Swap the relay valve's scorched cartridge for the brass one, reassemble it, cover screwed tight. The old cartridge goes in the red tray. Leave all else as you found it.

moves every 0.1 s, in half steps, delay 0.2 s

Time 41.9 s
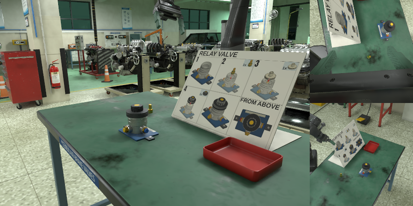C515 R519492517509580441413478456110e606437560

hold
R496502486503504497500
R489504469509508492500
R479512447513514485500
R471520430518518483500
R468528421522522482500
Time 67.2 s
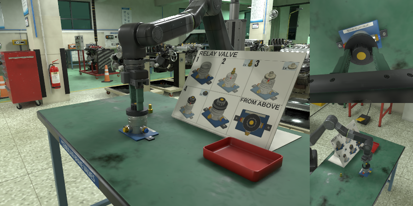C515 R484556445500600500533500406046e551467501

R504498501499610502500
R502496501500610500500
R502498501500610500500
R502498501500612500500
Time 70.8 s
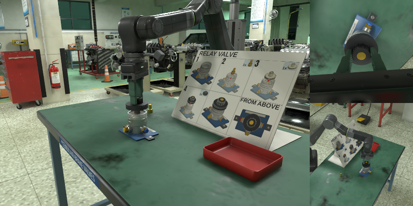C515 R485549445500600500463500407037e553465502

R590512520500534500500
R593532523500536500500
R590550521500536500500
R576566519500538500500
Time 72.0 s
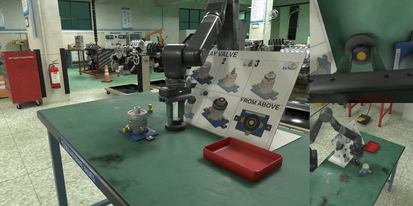C515 R517574452500600500418500443037e567457505

hold
hold
R500500500
hold
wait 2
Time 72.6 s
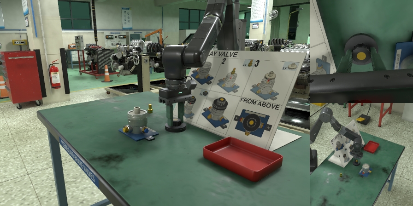C515 R517574452500600500418500443037e567457504

R502500501500500500514
hold
hold
hold
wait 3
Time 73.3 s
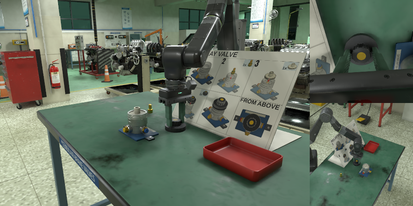C515 R517574452500600500418500443051e567457504

hold
R499474502
R499452502498502499500
R500448500490510499500
R497456495480518498483
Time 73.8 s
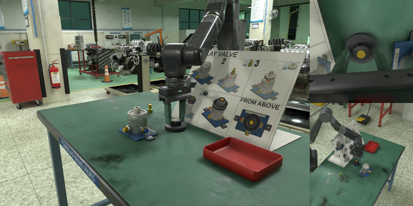C515 R517571452500600500418500443051e567456505

R490460493476524497500
R483462493474524496500
R478464491474524496500
R475466492474524496500
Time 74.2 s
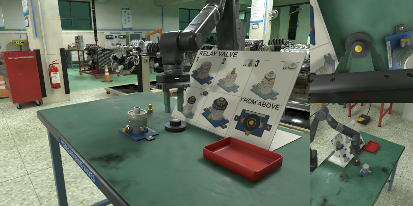C515 R515561451501599485411494456034e570452513

R471470491476524497500
R469472491476526497500
R466474489473526498500
R463476491473524498500
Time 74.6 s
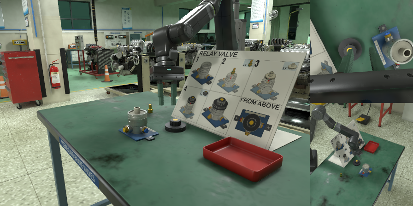C515 R509555449499594467404490474034e569449519

R461480492474524496500
R461482492474524496500
R461484492473524498500
R459486490473524498500
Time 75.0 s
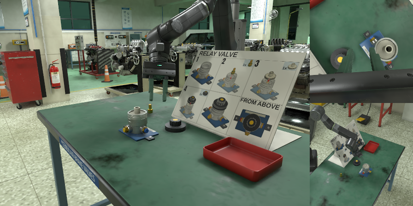C515 R501550446494586450401490495034e567448522

R459490491476524497500
R459492491476524497500
R459496491473524498500
R463502493473524498500
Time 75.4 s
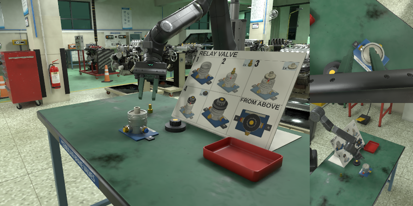C515 R491548444485576436401493515034e564449524

R471508497480520498500
R484510499486514498500
R494506500492508500500
hold
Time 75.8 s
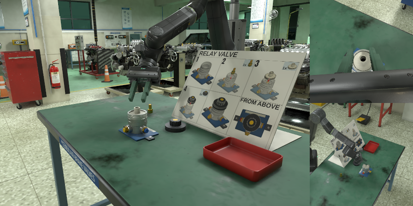C515 R484549443475565428405499531034e560450524

hold
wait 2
R504498499
R506498500
hold
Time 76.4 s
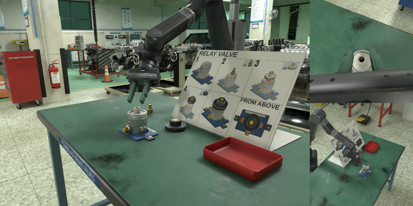C515 R483550443474563427406500534034e558451524

hold
hold
R501516503
R501532503
R502534501
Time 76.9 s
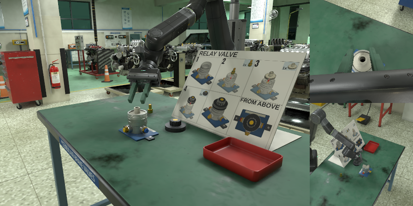C515 R484550442474563427406500533034e559451524

R502526501
R501514503
hold
hold
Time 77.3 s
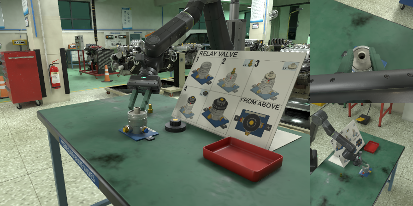C515 R484557442474563427406500533034e555453522

R502496501500500500466
hold
hold
hold
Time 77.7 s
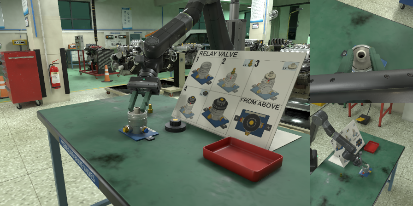C515 R483557443474563427406500533034e555453522

hold
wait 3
R504476501
R499452502
R487450502500502500500
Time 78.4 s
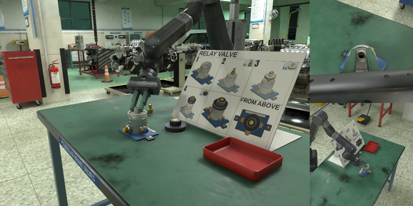C515 R483557443474563427406500533020e555453522

R468464503500504500500
R439484502498506499500
R413504504498508499500
R402524505499510502500
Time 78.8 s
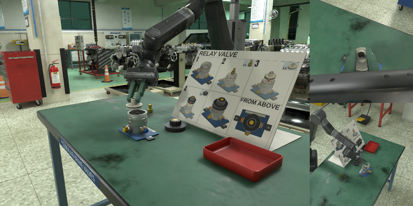C515 R480549443473563427406500535020e557451524

R406538505499510502500
R419556504499510502500
R434568505499508502500
R461564503499508502500
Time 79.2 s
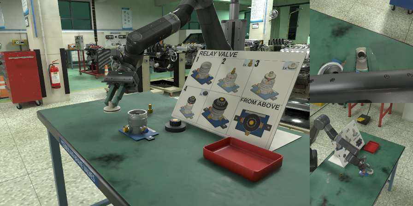C515 R460553443469563429409500540020e545459520

R482550503500506500500
R497526503
R501508503
hold
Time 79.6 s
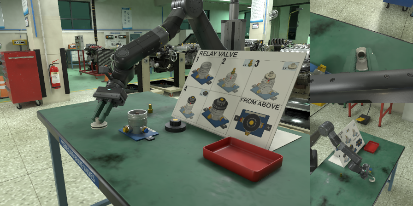C515 R450567444465563431411500545020e535469516

hold
R502510501
R502520501
R502518501
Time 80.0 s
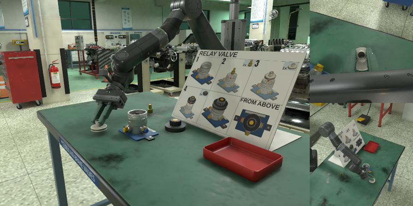C515 R450568444465563431411500546020e535469516

R504510501
R504504501
hold
hold
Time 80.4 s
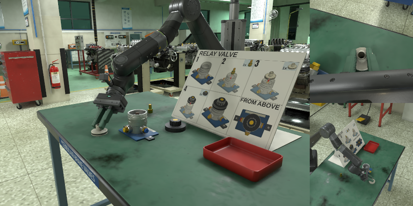C515 R450572444465563431411500546020e533471515

R502500501500500500512
hold
hold
hold
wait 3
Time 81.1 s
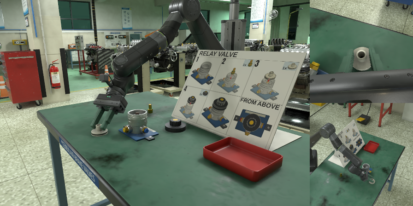C515 R450573444465563431411500546032e533471515

R501496503
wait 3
R502472501
R506444500
R525426499502496501500
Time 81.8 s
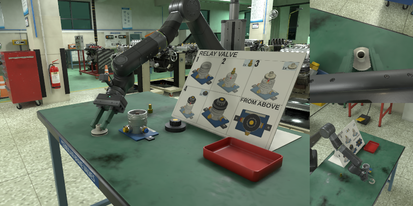C515 R449573444465563431411500546032e533471515

R546422500504492499489
R571430499504490499500
R593446497503490499500
R606466497503490497500
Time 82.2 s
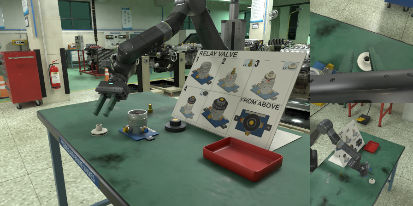C515 R454559444467564431410500543032e541463518

R606484495505490497500
R587506497504492499500
R561520498503494499500
R532516499
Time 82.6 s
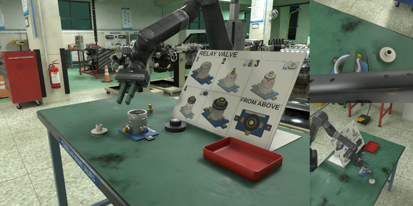C515 R475551443473566430407500536021e555453522

R512504502
hold
hold
hold
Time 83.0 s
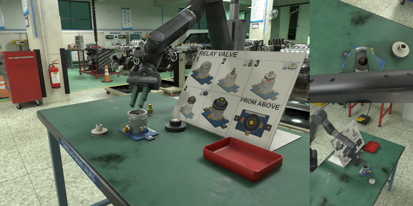C515 R484554443475567430406500534021e558452522

hold
R500498500
hold
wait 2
R503516503500498500500
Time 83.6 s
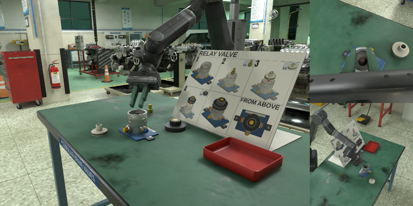C515 R483554442475567430406500534021e558452522

R503532503
R501534503502498501500
R501526503
R502514501500500500500
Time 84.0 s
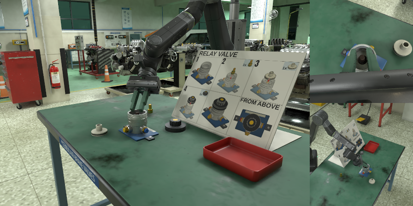C515 R483559443476568430406500533021e556453521

hold
hold
R503498503500500500479
hold
hold
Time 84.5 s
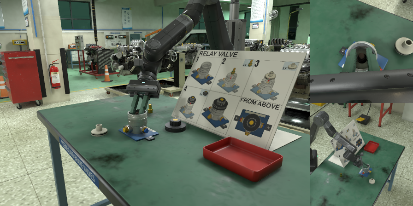C515 R483561443476568431406500533021e554455519

hold
hold
hold
R502474501
R502452501
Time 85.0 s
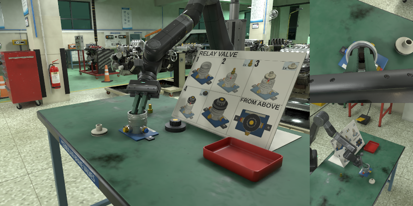C515 R484561443476568431406500533012e554455519

R504440501
R507442498500498500500
R524448482500494500500
R546462466500490500500
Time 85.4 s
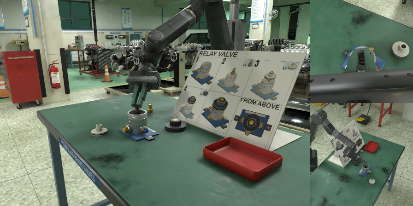C515 R484552443476568431405500533012e558452522

R565474451499486502500
R579484441499484502500
R585488436500484500500
R585494436498484499500
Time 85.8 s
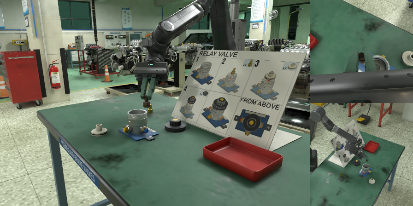C515 R494545434482568429403500525012e564449522

R585498436498482499500
R587502437500482500500
R586504439500482500500
R584506438498484499500
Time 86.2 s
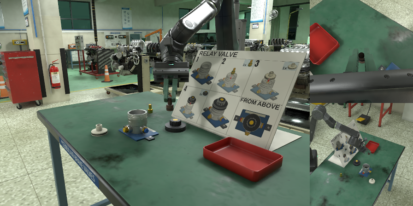C515 R512544420491568427401500512012e570449518

R584510438498484499500
R584514438500482500500
R583518440500482500500
R581522441500484500500
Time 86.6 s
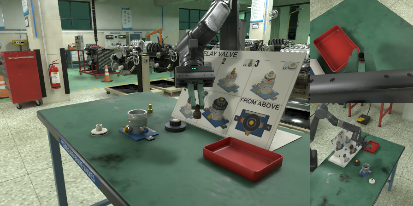C515 R531547406500568427400500500012e575451511

R578530443498484499500
R572540449498484499500
R551544463500486500500
R529542480500490500500
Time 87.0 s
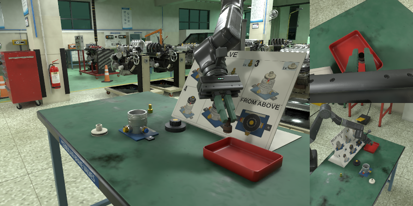C515 R548553393509568427401500487012e578455502

R513524493
hold
R501498504500498500500
R499498502
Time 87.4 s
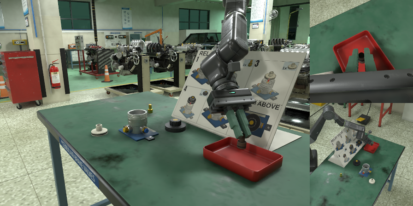C515 R554560388513568428402500482012e579460495

hold
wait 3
R499498504
hold
hold
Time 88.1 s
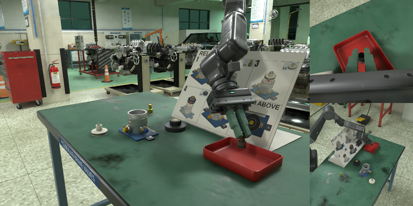C515 R554560388514568428402500481012e578460495

hold
R500516500
R501532498
R501538498
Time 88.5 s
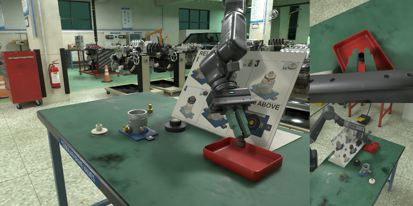C515 R553561389514568428402500481012e578460495

R502530501
R501520503
R501512503
hold
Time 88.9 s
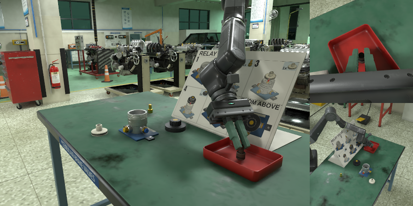C515 R554568388514568428402500481012e577463492

hold
R501500503500500500514
hold
hold
hold
